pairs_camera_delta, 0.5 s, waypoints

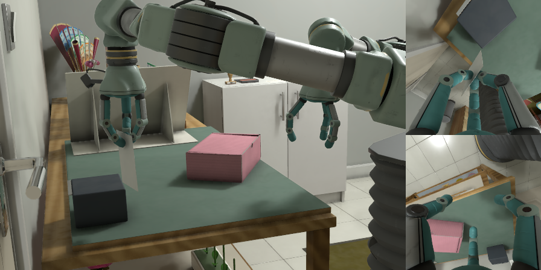R 270 6 1236, -7 98 20, -58 12 -81, 87, tips 0 -52 147, 45 25 146, -45 26 147. L -154 9 1024, 1 98 21, -3 -21 98, 0, tips 0 9 147, 7 -4 146, -5 -1 143. Base. Camera 439, -4 -97 -23

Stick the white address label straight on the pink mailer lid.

R: position x=+1 y=+0 z=+1 grip=+1 thumb thumb_x=+0 thumb_y=-1 thumb_z=+0 index index_x=+0 index_y=+0 index_z=+1 middle middle_x=+0 middle_y=+0 middle_z=+0 | L: position x=+1 y=-1 z=+1 thumb thumb_x=+0 thumb_y=-7 thumb_z=-4 index index_x=-9 index_y=+6 index_z=-6 middle middle_x=+3 middle_y=+0 middle_z=+0 | base forward=+3 left=-13 turn_left=+1.2
